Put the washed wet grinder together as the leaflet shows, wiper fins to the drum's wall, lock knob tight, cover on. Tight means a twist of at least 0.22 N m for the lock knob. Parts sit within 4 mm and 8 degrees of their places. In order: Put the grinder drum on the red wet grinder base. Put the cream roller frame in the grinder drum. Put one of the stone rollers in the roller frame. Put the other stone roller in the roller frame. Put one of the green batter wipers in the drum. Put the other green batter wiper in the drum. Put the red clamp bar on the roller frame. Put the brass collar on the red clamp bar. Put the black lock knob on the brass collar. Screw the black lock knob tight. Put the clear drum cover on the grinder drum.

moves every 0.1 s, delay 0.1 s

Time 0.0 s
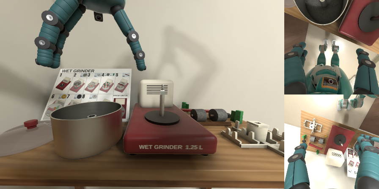C508 R548446306501600500406501466126t500425646i512574647m488574647e605413266 L481492293500600499594501535126t500575645i512426647m488426647e410446275 E480508

hold
R500497499e499495496 L500497500
R501490499e496484488 L500490500e501497500
R501481498501500500500e494473482 L500481499501500500500e503492499
R500474498e492467480 L500474499e504485497
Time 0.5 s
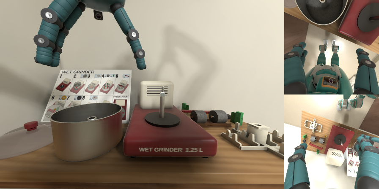C508 R548445305501600500406501466126t500425646i512574647m488574647e604413263 L481491292500600500594500535126t500575645i512426647m488426647e410447274 E480508

R500472498501500500500e491466481 L500471499501500501500e504480495
R501476499501500500500e495470486 L500476499e503480494
R501478499e498473491 L501479500e502480493
R501479500e499474493 L500479500e502479491
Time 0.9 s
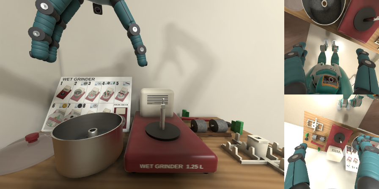C508 R549444303500600502406501466126t500425646i512574647m488574647e601410254 L481490291499600501594501535126t500575645i512426647m488426647e412450271 E480508

R500481500e500475495 L500481500e502479490
R500483500e500476497 L500483500e502481489
R500487502e499476498 L500487500e503484488
R499495505499500500500e497480500 L499495501499500499500e502491489
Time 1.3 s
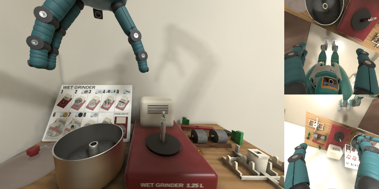C508 R550448302501600502406501466126t500425646i512574647m488574647e601411251 L482493289499600501594501535126t500575645i512426647m488426647e414453266 E480508

R498502505498500500500e497491503 L499503502498500499500
hold
hold
hold
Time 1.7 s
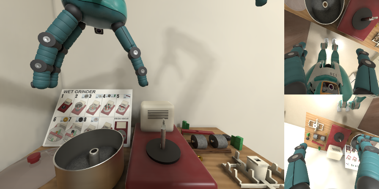C508 R549453303501600499406501466126t500425646i512574647m488574647e600410251 L482499290500600498594501535126t500575645i512426647m488426647e415457263 E480508

hold
B501499499
B503494496
L500500501 B507487492
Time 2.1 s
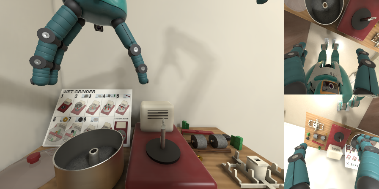C508 R549452303501600500406501466126t500425646i512574647m488574647e600410251 L482498290500600499594500535126t500575645i512426647m488426647e415456263 E480508

B512480487
B515474483
B517470480
B518468479
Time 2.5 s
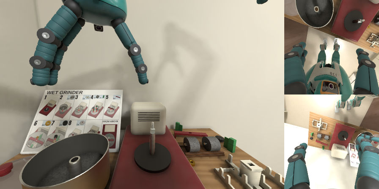C508 R549452303501600500406501466126t500425646i512574647m488574647e599410250 L482498290500600499594500535126t500575645i512426647m488426647e413456261 E480508

B519467478
B519467479
B517469480
B515473482
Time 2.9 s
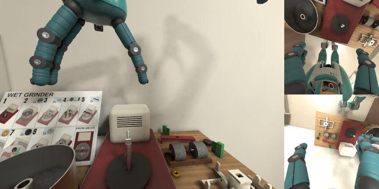C508 R549452303501600500406501466126t500425646i512574647m488574647e598410250 L482498290500600499594501535126t500575645i512426647m488426647e413456261 E480508

B512478485
B509484490
B505492495
hold
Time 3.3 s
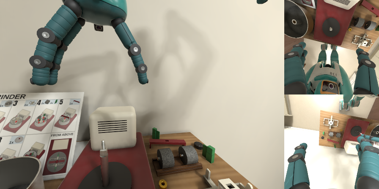C508 R549452303500600500406500465126t500425646i512574647m488574647e599410251 L482498290499600499594501535126t500575645i512426647m488426647e414456262 E480508

hold
hold
hold
hold
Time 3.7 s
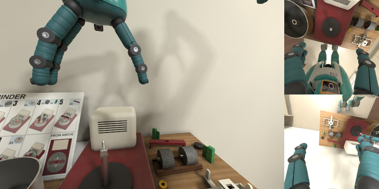C508 R549452303501600500406501466126t500425646i512574647m488574647e600410251 L482498290500600499594501535126t500575645i512426647m488426647e415456263 E480508

hold
hold
hold
hold
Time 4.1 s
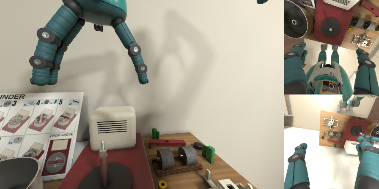C508 R549452303501600500406501466126t500425646i512574647m488574647e600410251 L482498290500600499594501535126t500575645i512426647m488426647e415456263 E480508

hold
E505507
E521529
E543558
E559580
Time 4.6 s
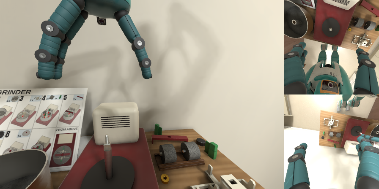C511 R553451300501600500405501470126t500425646i512574647m488574647e601409246 L485497290500600499595501530126t500575645i512426647m488426647e417455267 E483512

E561583
E547563
hold
hold
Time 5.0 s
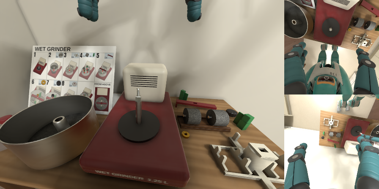C531 R569443285501600500400501495126t500425646i512574647m488574647e603401221 L501489293499600499600501506126t500575645i512426647m488426647e429447287 E497531

hold
hold
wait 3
R501500500
R504501500500499500500
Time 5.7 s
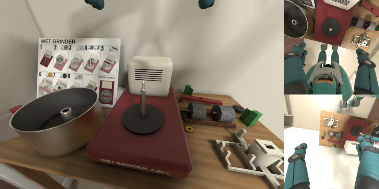C532 R570442285501600500400501496126t500425646i512574647m488574647e603401220 L502489293499600499600501504126t500575645i512426647m488426647e430446288 E498532

R509502499501497501500
R515504498501494501500e511506493
R520507497502491501500e513508490
R524509496502489501500e518512489
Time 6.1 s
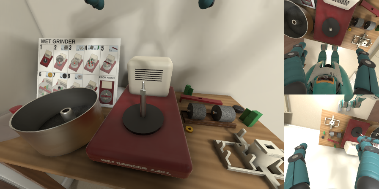C532 R575444284499600501401500489126t500425646i512574647m488574647e606402218 L502489293499600499600501504126t500575645i512426647m488426647e430446288 E498532

R526513496502487502500e522516490
R527518496502484502500e525519491
R526523497501480502500e526523493
R523527498501477503500e526527496
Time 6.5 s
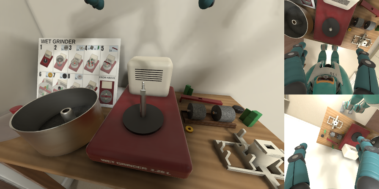C532 R586451282495600504405497468126t500425646i512574647m488574647e615410214 L502489293500600499600501504126t500575645i512426647m488426647e430446288 E498532

R518533499501474503500e526531500
R511536501502470503500e525533504
R504538503502466502500e523533510
R496540504502464502500e520534516
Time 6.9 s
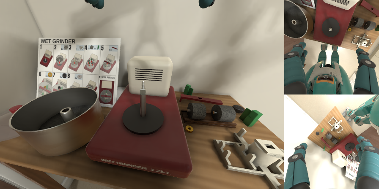C532 R593465282489599503428494431126t500425646i512574647m488574647e627423214 L502488293499600499600501504126t500575645i512426647m488426647e430446288 E498532

R488540506502461501500e516533522
R480539507503459501500e511531528
R475535507503458500500e508529530
R471531505504457499500e503525533
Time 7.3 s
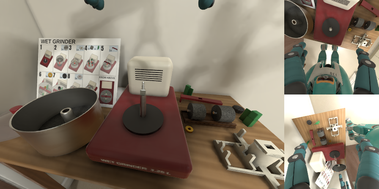C532 R586484285487599498485496401126t500425646i512574647m488574647e635440226 L502489293499600499600501504126t500575645i512426647m488426647e430446288 E498532

R466529505504454499500e498519536
R466524503504457498500e496516534
R468520501504461498500e493511533
R471517500504464497500e491506529
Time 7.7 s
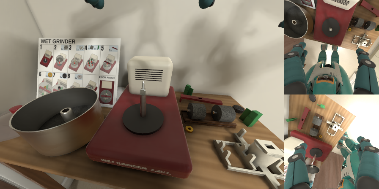C532 R573494287491600496542500409126t500425646i512574647m488574647e634446238 L502489293499600499600501504126t500575645i512426647m488426647e430446288 E498532

R474513499504467497500e489501526
R477510498503471497500e490502523
R481508498503476497500e491501519
R486506498502481498500e492499514
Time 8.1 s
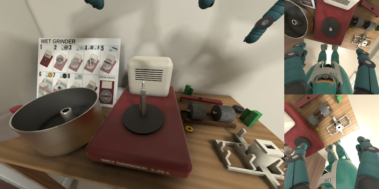C532 R563500287497600498580501439126t500425646i512574647m488574647e629448250 L502489293499600499600501504126t500575645i512426647m488426647e430446288 E498532

R491504498501487498500e495498509
R495502499501493499500
R498501500501497500500
hold
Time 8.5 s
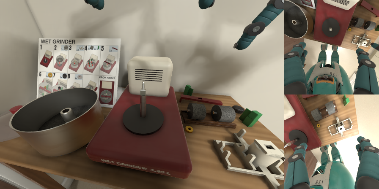C532 R559501286500600500589500454126t500425646i512574647m488574647e627448255 L502489293499600499600501504126t500575645i512426647m488426647e430446288 E498532

hold
R487501502500499500500t500503500i500497500m500497500 L489506502500501500500t500497500i500503500m500503500e487494497
R472503504500498500500t500512500i500489500m500489500 L477512505500502500500t500488500i500512500m500512500e475497495
R458505506500497500500i500488500m500488500 L465518508500502500500t500488500i500512500m500512500e466506493
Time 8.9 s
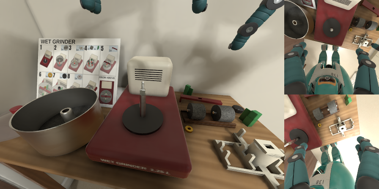C531 R555502287500600500589500455126t500427646i512572647m488572647e625448257 L498490293499600499600501503126t500573646i512428647m488428647e427445287 E498532

R450505508500496500500t500510499i500489499m500489499 L458521509500503500500t500490500i500511500m500511500
R447506508500495500500t500507499i500490499m500490499 L456523508500503500500t500493500i500511500m500511500
R448506508500495500500t500506500i500489500m500489500 L455524508500503500500t500494500i500511500m500511500
R448506508500495500500t500506500i500488500m500488500 L455524509500503500500t500494500i500511500m500511500
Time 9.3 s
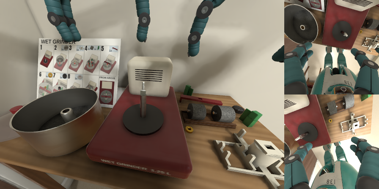C532 R534504290500600500592500461099t500440645i512556646m488556646e610453276 L481500296500600499600500499099t500560646i512444647m488444647e411450283 E498532

R447506508500495501500t500506500i500487500m500487500e451503529 L456524509500503500500t500494500i500511500m500511500
R448506507500495501500t500508500i500488500m500488500 L456524509500503500500t500493500i500511500m500511500
R448505508501495500500t500508500i500488500m500488500 L455523508500503501500t500492500i500511500m500511500
R448505508501495500500t500509500i500488500m500488500 L455522508500503501500t500491500i500512500m500512500
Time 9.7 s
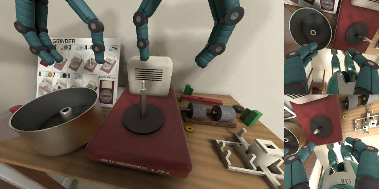C532 R511506294500600500595499468077t500448646i512542646m488542647e588454289 L462510300500600499600500495078t500552646i512457647m488457647e394456275 E498532

R448507508500495501500t500509500i500488500m500488500 L455524508500503500500t500491500i500512500m500512500e472505475
R448507508500495501500t500509500i500488500m500488500 L456525508500503500500t500491500i500512500m500512500e474509475
R448507508501496501500t500509500i500490500m500490500 L455524508500503500500t500491500i500511500m500511500
R449511508501496501500t500512500i500495500m500495500 L455524508500503500500t500489500i500506500m500506500
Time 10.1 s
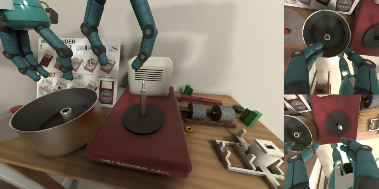C532 R488509298501600500597499476052t500459646i512528647m488528647e565456294 L442521304500600499599500490053t500541646i512471647m488471647e382460265 E498532

R451515507500495500500t500512500i500497500m500497500 L456523509501503501500t500488500i500505500m500505500
R458521506500496500500t500512500 L457523508500503501500t500487500
R467526505501497501500t500507498i500493498m500493498 L460521507500503500500t500492498i500508498m500508498
R480534504501498501500t500503500i500499500m500499500 L468517505t500496500i500501500m500501500
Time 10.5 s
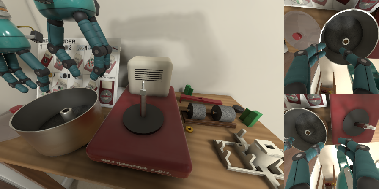C532 R468517301501600499598499481034t500473646i512524647m488524647e544460294 L423531308500600499599500485033t500527646i512477647m488477647e374464255 E498532

R490538502t500506498i500496499m500496499 L477512504500501500500t500498500i500499500m500499500
R497535500t500515495i500490497m500490497 L488507502
R500526500t500501500i500499500m500499500
R501515500t500496502i500505501m500505501 L500500500501500501500
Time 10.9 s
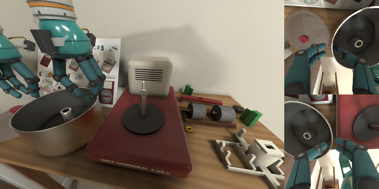C532 R464532302501600500598499483016t500483642i512516644m488516644e537468292 L415535309500600499599499484030t500524646i512478647m488478647e371465251 E498532

hold
Ri500505501m500505501 L500500500500500500500
hold
L500500500
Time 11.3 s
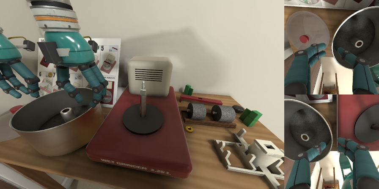C532 R464534302500600500598500483029t500476645i512523646m488523646e538470292 L415535309500600499599500484030t500524646i512477647m488477647e371465251 E498532

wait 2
R501506503 L501506501
R502513505 L502514501
R502520504 L502521501499500500500
R501523501t500504500i500497500m500497500 L501524501t500495500i500504500m500504500
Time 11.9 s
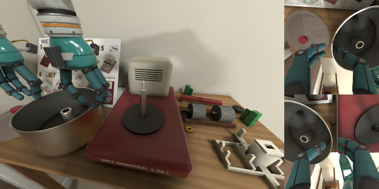C532 R465537303500600500598500482030t500476645i512523646m488523646e538472292 L415538309500600499599500484030t500524646i512477647m488477647e372466252 E498532

R500524500i500496500m500496500 L500524500t500494500i500505500m500505500
R500521500t500504500 L500521499t500494500i500505500m500505500
R500513499t500504500i500496500m500496500 L500512500t500494500i500505500m500505500
Rt500504500i500496500m500496500 L500504500t500494500i500505500m500505500
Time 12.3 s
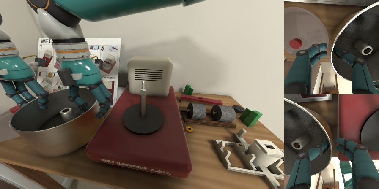C532 R465547304500600500598500483023t500480645i512520646m488520646e537477291 L416548309500600498599500484020t500519646i512481647m488481647e373471253 E498532

R500500500t500504500i500496500m500496500 Lt500494500i500505500m500505500
Rt500504500i500496500m500496500 Lt500494500i500505500m500505500
Rt500504500i500496500m500496500 Lt500494500i500505500m500505500
Rt500504500i500496500m500496500 Lt500494500i500505500m500505500
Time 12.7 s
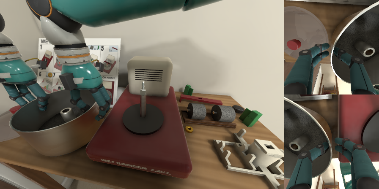C532 R465548303500600500598500483013t500485645i512515646m488515646e537478291 L415549309500600498599500484006t500511646i512487647m488487647e373472253 E498532

Rt500504500i500496500m500496500 Lt500495500i500505500m500505500
Rt500504500i500496500m500496500 L500500500t500500499i500506500m500506500
Rt500504500i500496500m500496500 Lt500496498i500502499m500502499
Rt500500501i500496500m500496500 Lt500483491i500511494m500511494
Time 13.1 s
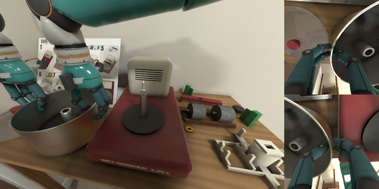C532 R465548303500600500598500483005t500489645i512511646m488511646e537478291 L416549309500600498599500484000t500508646i512492647m488492647e373472253 E498532

Rt500499500i500496500m500496500 Lt500472483i500519489m500519489
Ri500496500m500496500 Lt500467477i500524486m500523486
Rt500507497i500497498m500497498 Lt500469478
Rt500520491i500488494m500488494 Lm500523487
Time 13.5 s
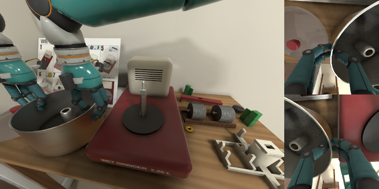C532 R465548303500600500598500483000t500489646i512506646m488506647e537478291 L416549309500600498599500484000t500505645i512493646m488494646e373472253 E498532

Rt500530482i500480488m500480488
Rt500531479i500477487m500477487
hold
Ri500477487m500477487
hold
R501498500 L499498500
R501492500 L499492500
R501483500 L499483500
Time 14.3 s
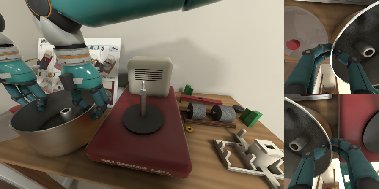C532 R465548303500600500598500483000t500493645i512505645m488505645e537478291 L416549309500600498599500484000t500505645i512494646m488494646e373472253 E498532

R501470500 L499469501
R501458500 L499460501
R501452500 L500454501
R501451500 L500451500
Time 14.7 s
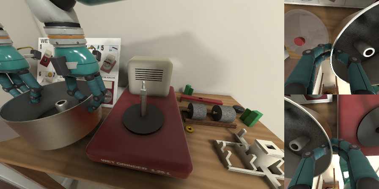C532 R465538303500600500598500483000t500493645i512505645m488505645e538472292 L416539309500600498599500484000t500506645i512494646m488494646e372467252 E498532

R502451499 L499450500e499475496
R502451499 L500447500e500477497
R504451499500500499500 L501447500e502482500
R507452500 L504450500e503484502
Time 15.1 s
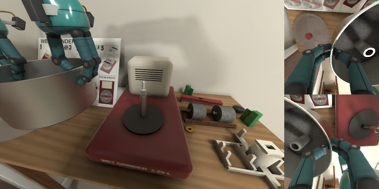C532 R465518303500600500598500483000t500493645i512505645m488505645e539461292 L416520309500600498599500483000t500506645i512494646m488494646e372458251 E498532

R513454500 L511452500e506484506
R521456499 L518454500e509485510
R532460498 L530459499e513488516
R542468497 L540466497e518490522
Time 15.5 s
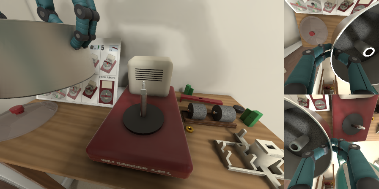C532 R470499303501600500599499483000t500493645i512505645m488505645e543451292 L421500309500600498599500483000t500506645i512494646m488494646e374452253 E498532

R550477497 L548476497e522493526
R555485497 L553484497e526493528
R558492496 L556491497
R558496496 L557494497
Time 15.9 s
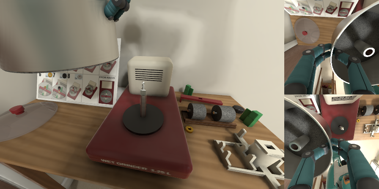C532 R493490301501600501599500483000t500493645i512505645m488505645e568447293 L443491308499600498599500483000t500506645i512494646m488494646e387449267 E498532

R558499496 L556498496
R555502496 L553501496
R548505497 L546504497
R539508497 L537507498
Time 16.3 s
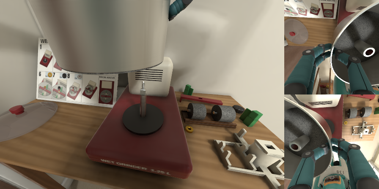C532 R514490300500600501599500483000t500493645i512505645m488505645e585448289 L464492306499600498599501483000t500506645i512494646m488494646e399449277 E498532

R525513497 L524512498
R513517498 L512515499
R505511499 L504510500
L500501500
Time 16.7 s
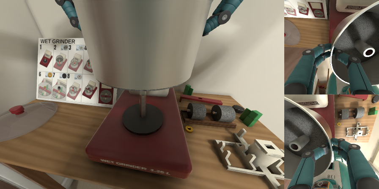C532 R526498299501600500598499483000t500493645i512505645m488505645e597453284 L476499306499600498599501483000t500506645i512494646m488494646e407453282 E498532

hold
L499496499501500500500
hold
hold
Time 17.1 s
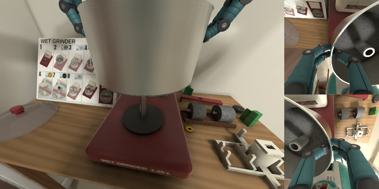C532 R526498299501600500598499483000t500493645i512505645m488505645e597453284 L476500306499600499599501483000t500506645i512494646m488494646e407453282 E498532

R500500499 L498498499
R499503498 L498501498
R499507498 L498507498
R500511499 L498511499
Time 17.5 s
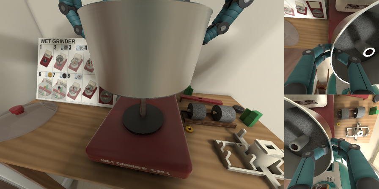C532 R526499298501600500599499483000t500493645i512505645m488505645e597454284 L476501305499600499599501483000t500506645i512494646m488494646e407453282 E498532

R500515499 L499514500
R501517499 L499515501
R501519499 L499517500
R500520500 L499519500
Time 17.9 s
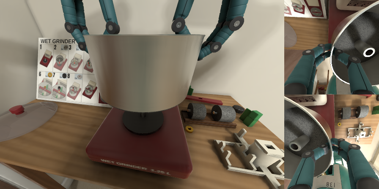C532 R526507298501600500599499483000t500493645i512505645m488505645e598458285 L476508305499600498599501483000t500506645i512494646m488494646e406457282 E498532

R500525500 L498524500
R501529499 L499528500e498513499
R501530499 L499529500e499514500
R501527499 L499526500e499513500
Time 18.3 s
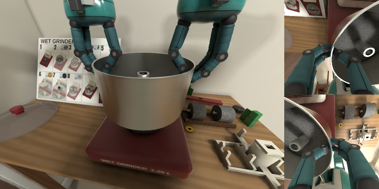C532 R526518298501600500598499483000t500493645i512505645m488505645e598464285 L476520305499600498599500483000t500506645i512494646m488494646e406463282 E498532

R500522499 L499520500e499511499
R500514500 L498512500e499507499
R501510500 L499509500e499505499
R501509499 L499509500e499505500
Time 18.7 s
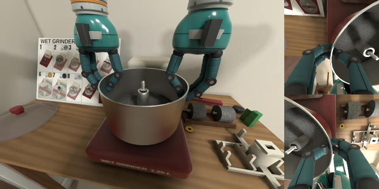C532 R526529299501600500598499483000t500493645i512505645m488505645e598470284 L475530305499600499599500483000t500506645i512494646m488494646e406468282 E498532

R500504500 L499503501e499501500
R500500499 Lt500470480i500524486e499499499
hold
hold
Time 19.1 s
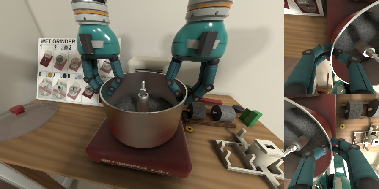C532 R526531299501600500598499483000t500493645i512505645m488505645e598471285 L476533305499600499599500483000t500506645i512494646m488494646e406470282 E498532

R500502500t500524486i500483491m500483491 L498501500t500476486i500518490m500518491
Rt500508496i500494497m500494497 Lt500492496i500507497m500506497
Rt500499500i500501500m500501500 L499500501t500501500i500499500m500499500
R500499500t500498500i500502500m500502500 L499498501t500502500i500498500m500498500
